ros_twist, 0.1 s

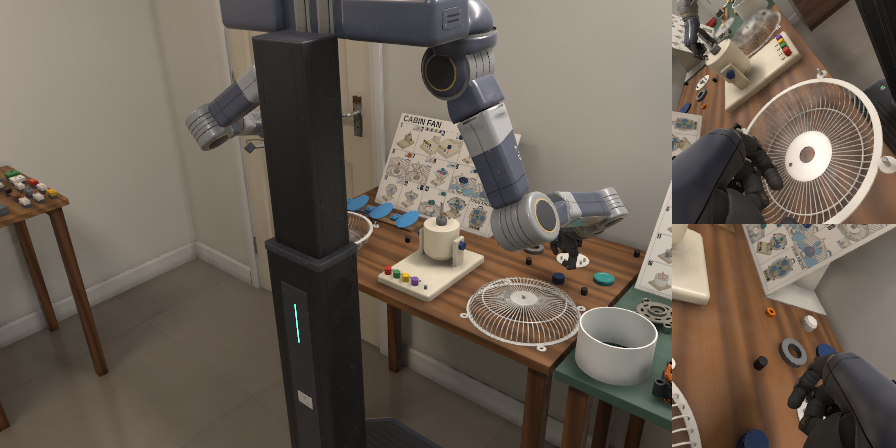R 419 -292 57, 5 6 -100, 62 78 8, 22, tips 17 21 107, 17 73 107, 7 43 74, -10 40 66, -21 39 59. L 216 410 113, 1 -1 -100, -8 100 -1, 14, tips 17 -26 106, 17 -67 108, 6 -44 74, -10 -40 66, -22 -39 60. Base. Camera -843 -822 811, 63 64 -44, 69 -72 -6

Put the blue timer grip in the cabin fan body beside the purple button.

right_twist: {linear: {x: 0.006, y: 0.000, z: -0.032}, angular: {x: 0.00, y: -0.05, z: -0.04}}
right_gripper: {position: 0.022}
right_thumb: {thumb_x: 0.000, thumb_y: 0.000, thumb_z: 0.000}
right_index: {index_x: 0.000, index_y: 0.000, index_z: 0.000}
right_middle: {middle_x: 0.000, middle_y: 0.000, middle_z: 0.000}
right_ring: {ring_x: 0.000, ring_y: 0.000, ring_z: 0.000}
right_little: {little_x: 0.000, little_y: 0.000, little_z: 0.000}
left_twist: {linear: {x: 0.004, y: 0.025, z: -0.063}, angular: {x: 0.02, y: 0.04, z: -0.23}}
left_gripper: {position: 0.014}
left_thumb: {thumb_x: 0.000, thumb_y: 0.000, thumb_z: 0.000}
left_index: {index_x: 0.000, index_y: 0.000, index_z: 0.000}
left_middle: {middle_x: 0.000, middle_y: 0.000, middle_z: 0.000}
left_ring: {ring_x: 0.000, ring_y: 0.000, ring_z: 0.000}
left_little: {little_x: 0.000, little_y: 0.000, little_z: 0.000}
cmd_vel: {linear: {x: 0.000, y: 0.000}, angular: {z: 0.00}}
